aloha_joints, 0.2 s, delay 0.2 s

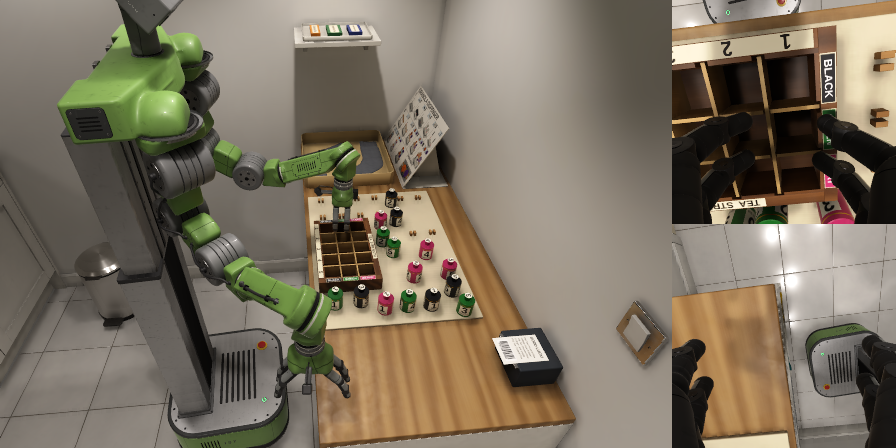R joints 55 -22 83 50 123 144 -102, 311 -525 133, 0 0 -100, -98 17 0, 126, tips 18 -74 147, 18 74 147, -18 74 147, -18 -74 147. L joints -17 -7 57 61 121 147 36, 483 73 88, -3 1 -100, 21 98 0, 53, tips 18 35 146, 18 -34 146, -18 -34 147, -18 34 146. Torso joints 790. Base. Camera 277 -1020 992, 13 76 -63, 99 -17 0
[-0.295, -0.127, 0.992, 1.059, 2.115, 2.559, 0.622, 0.42, 0.018, 0.035, 0.146, 0.018, -0.034, 0.146, -0.018, -0.034, 0.147, -0.018, 0.034, 0.146, 0.960, -0.386, 1.448, 0.873, 2.151, 2.512, -1.779, 1.00, 0.018, -0.074, 0.147, 0.018, 0.074, 0.147, -0.018, 0.074, 0.147, -0.018, -0.074, 0.147, 0.790, 0.000, 0.000, 0.000]

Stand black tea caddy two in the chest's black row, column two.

[-0.218, 0.059, 1.023, 0.772, 2.084, 2.557, 0.246, 0.43, 0.018, 0.035, 0.147, 0.018, -0.035, 0.146, -0.018, -0.035, 0.147, -0.018, 0.035, 0.146, 0.961, -0.387, 1.449, 0.874, 2.151, 2.513, -1.780, 1.00, 0.018, -0.074, 0.147, 0.018, 0.074, 0.147, -0.018, 0.074, 0.147, -0.018, -0.074, 0.147, 0.790, 0.000, 0.000, 0.000]
